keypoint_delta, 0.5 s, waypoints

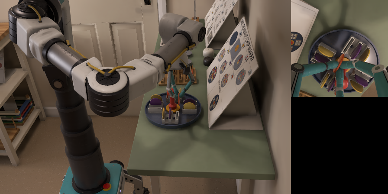R 55 710 1024, 2 99 14, -99 0 14, 2, tips 0 -9 200, 5 4 199, -5 4 200. Base. Camera 1680, -5 57 82, 100 9 0

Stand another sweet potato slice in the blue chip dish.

R488522472495500500504500499t500508497i497494498m504493497 B500500500
